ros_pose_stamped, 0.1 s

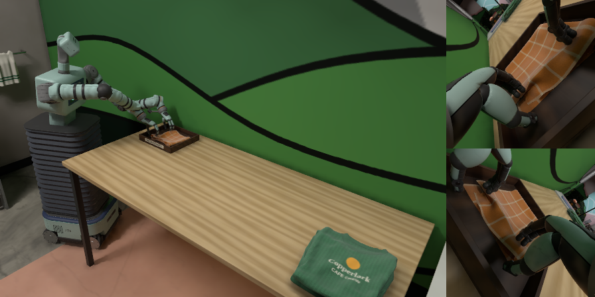R 568 51 38, 12 -2 -99, 97 -20 12, 40, tips 13 13 105, 18 66 105, 4 66 106. L 637 161 34, 11 -7 -99, -83 54 -13, 40, tips 13 -13 104, 17 -66 105, 3 -66 105. Base. Camera 1324 -1960 1020, -13 88 -45, 99 16 3
right_pose: {position: {x: 0.5684, y: 0.0515, z: 0.0383}, orientation: {x: 0.773, y: 0.631, z: 0.039, w: 0.048}}
right_gripper: {position: 0.0401}
right_thumb: {thumb_x: 0.0127, thumb_y: 0.0131, thumb_z: 0.1046}
right_index: {index_x: 0.0180, index_y: 0.0660, index_z: 0.1052}
right_middle: {middle_x: 0.0036, middle_y: 0.0658, middle_z: 0.1056}
left_pose: {position: {x: 0.6371, y: 0.1611, z: 0.0341}, orientation: {x: -0.474, y: 0.878, z: -0.057, w: 0.031}}
left_gripper: {position: 0.0400}
left_thumb: {thumb_x: 0.0126, thumb_y: -0.0130, thumb_z: 0.1043}
left_index: {index_x: 0.0174, index_y: -0.0655, index_z: 0.1053}
left_middle: {middle_x: 0.0031, middle_y: -0.0657, middle_z: 0.1050}
base: {forward: 0.0000, left: 0.0000, turn_left: 0.000}

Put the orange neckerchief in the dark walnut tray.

right_pose: {position: {x: 0.5639, y: 0.0542, z: 0.0476}, orientation: {x: 0.773, y: 0.632, z: 0.031, w: 0.039}}
right_gripper: {position: 0.0399}
right_thumb: {thumb_x: 0.0126, thumb_y: 0.0133, thumb_z: 0.1046}
right_index: {index_x: 0.0181, index_y: 0.0659, index_z: 0.1052}
right_middle: {middle_x: 0.0036, middle_y: 0.0657, middle_z: 0.1051}
left_pose: {position: {x: 0.6312, y: 0.1644, z: 0.0446}, orientation: {x: -0.474, y: 0.879, z: -0.044, w: 0.025}}
left_gripper: {position: 0.0403}
left_thumb: {thumb_x: 0.0128, thumb_y: -0.0131, thumb_z: 0.1043}
left_index: {index_x: 0.0181, index_y: -0.0662, index_z: 0.1051}
base: {forward: 0.0001, left: -0.0001, turn_left: 0.000}
